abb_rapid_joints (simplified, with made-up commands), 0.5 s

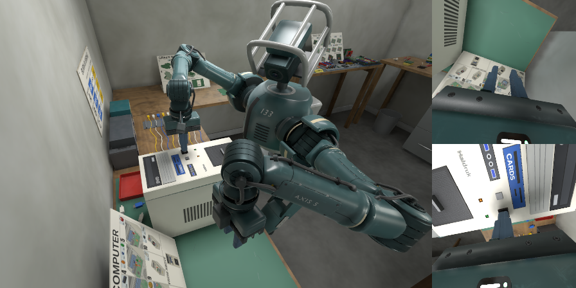R joints 122 10 -101 88 -58 87 -15, 413 19 299, 0 -1 -100, 100 -2 0, 0. L joints 127 70 -103 99 106 -110 38, 400 390 326, 0 0 -100, -14 99 0, 27. Torso joints 339. Base. Camera 534 601 759, -30 -74 -60, -93 37 2
T_ROB_R: MoveAbsJ [122.2,10.1,-101.4,88.3,-58.5,86.7,-15.0], v10, fine, tool0;
T_ROB_R: g_MoveTo 0.0;
T_ROB_L: MoveAbsJ [127.4,70.5,-102.7,99.3,106.4,-110.3,38.4], v10, fine, tool0;
T_ROB_L: g_MoveTo 26.5;
Set_torso [339.3];
Set_base [0.0,0.0,0.0];

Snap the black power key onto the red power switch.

T_ROB_R: MoveAbsJ [120.3,10.1,-102.6,89.6,-60.2,84.6,-14.3], v30, fine, tool0;
T_ROB_L: MoveAbsJ [127.2,70.2,-102.8,98.9,106.3,-110.2,38.2], v10, fine, tool0;
Set_base [-0.2,0.0,0.0];
